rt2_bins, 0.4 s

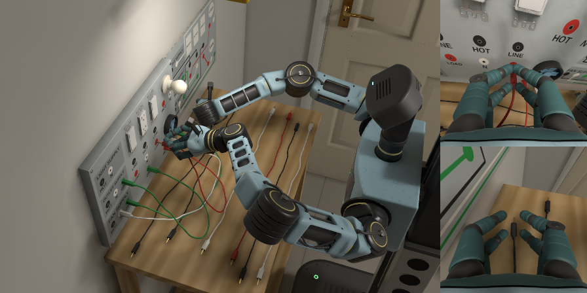R 629 -248 53, 21 -80 -57, -97 -26 0, 19, tips 19 -18 131, 19 18 131, -19 18 131, -19 -18 131. L 629 78 184, 90 -9 -42, -2 -99 17, 0, tips 19 5 131, 19 -7 131, -19 -9 131, -19 10 132. Base. Camera 174 963 1169, 23 -66 -71, -94 -33 0

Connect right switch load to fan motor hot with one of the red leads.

0 128 128 128 128 128 128 211 128 128 128 128 128 128 128 128 128 128 128 128 134 129 127 128 128 128 255 128 128 128 128 128 128 128 128 128 128 128 128 128 128 128
